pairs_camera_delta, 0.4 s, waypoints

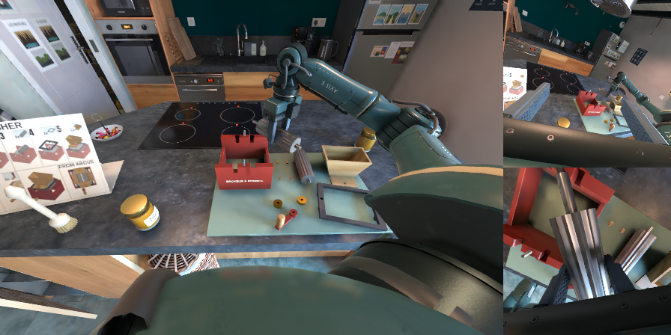R 83 -105 541, -6 72 69, 73 -44 52, 52. L -491 6 22, 44 -57 69, 88 13 -45, 110. Base. Head -28 44. Camera 496, 0 -72 -70

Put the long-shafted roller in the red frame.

R: position x=-64 y=-60 z=-45 rotation rx=+2.6 ry=-22.7 rz=-17.9 grip=-11 | L: position x=+0 y=+0 z=+0 | base forward=+0 left=+0 turn_left=+0.0
